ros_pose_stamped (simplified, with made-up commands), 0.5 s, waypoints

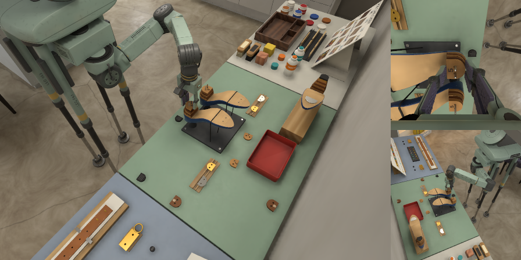R 596 115 961, 0 0 -100, -100 0 0, 39. Base. Camera 1014 -433 1732, -34 47 -82, 82 58 0
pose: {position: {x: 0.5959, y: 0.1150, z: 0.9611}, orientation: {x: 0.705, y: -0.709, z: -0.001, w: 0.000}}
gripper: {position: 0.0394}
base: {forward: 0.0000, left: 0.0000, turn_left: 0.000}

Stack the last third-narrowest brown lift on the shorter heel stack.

pose: {position: {x: 0.5967, y: 0.1160, z: 0.9530}, orientation: {x: 0.706, y: -0.708, z: 0.000, w: 0.000}}
gripper: {position: 0.0496}
base: {forward: 0.0003, left: -0.0001, turn_left: 0.000}
